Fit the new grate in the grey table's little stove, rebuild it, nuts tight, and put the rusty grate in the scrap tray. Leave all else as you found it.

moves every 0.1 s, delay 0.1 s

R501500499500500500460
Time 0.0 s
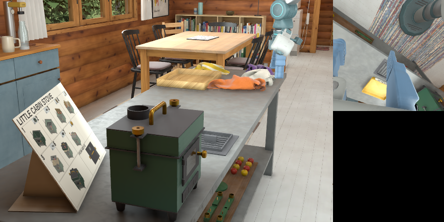C517 R611588649500600501494501400090e649452600

R500494493500502500460
R497485483500506500460
R493468466500513500460
R490451450500519500480
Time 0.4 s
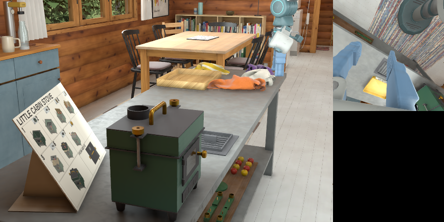C517 R610584646500600501489501401050e650451597

R488440438500523500500
R488440433500526500500
R487453431499527500500
R487470431499527500500
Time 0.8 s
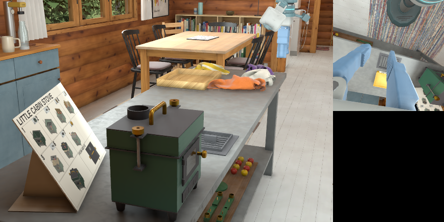C517 R604561621500600502457502410044e662441575

R487487431498526500500
R488496430499526500500
R489500430499526500500
R489501429499526500500
